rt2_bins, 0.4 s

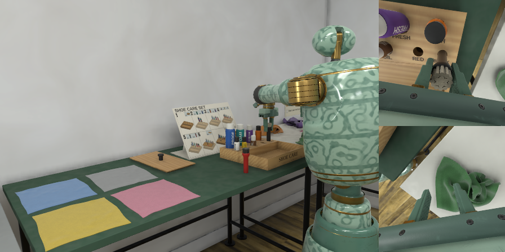R 431 -358 186, 1 1 -100, 87 -50 0, 44. L 514 -130 127, 0 0 -100, -8 -100 0, 33. Base. Camera -557 1256 466, 78 -60 -18, -61 -79 -3

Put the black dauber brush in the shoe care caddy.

0 128 128 128 128 128 128 153 128 128 121 128 128 128 188 128 128 128
